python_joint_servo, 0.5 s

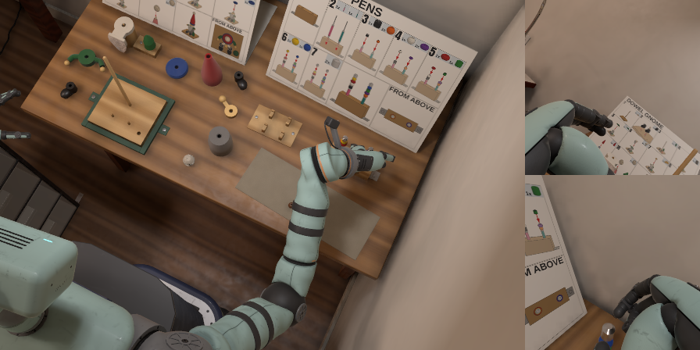R joints 39 25 -3 88 20 -103 129, 632 -368 134, 56 8 -83, 17 -98 3, 18, tips 14 18 91, 14 61 91, 6 37 61. L joints -35 32 13 137 53 -3 72, 350 329 210, 72 -69 -1, -69 -72 -9, 81, tips 13 10 103, 18 -89 104, 3 -89 105. Torso joints 247. Base. Camera 141 -353 1368, 26 13 -96, 44 -90 -1
right.servo_j([0.673, 0.430, -0.047, 1.532, 0.345, -1.805, 2.255])
right.gripper.move(0.018)
right.move_thumb(0.014, 0.018, 0.091)
right.move_index(0.014, 0.061, 0.091)
right.move_middle(0.006, 0.037, 0.061)
left.servo_j([-0.607, 0.564, 0.230, 2.390, 0.923, -0.057, 1.250])
left.gripper.move(0.081)
left.move_thumb(0.013, 0.010, 0.103)
left.move_index(0.018, -0.089, 0.104)
left.move_middle(0.003, -0.089, 0.105)
torso.move(0.247)
base.move(0.000, 0.000, 0.000)

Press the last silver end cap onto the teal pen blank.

right.servo_j([0.582, 0.353, 0.025, 1.790, 0.374, -2.008, 2.247])
right.gripper.move(0.019)
right.move_middle(0.006, 0.037, 0.062)
left.servo_j([-0.607, 0.565, 0.230, 2.389, 0.923, -0.056, 1.250])
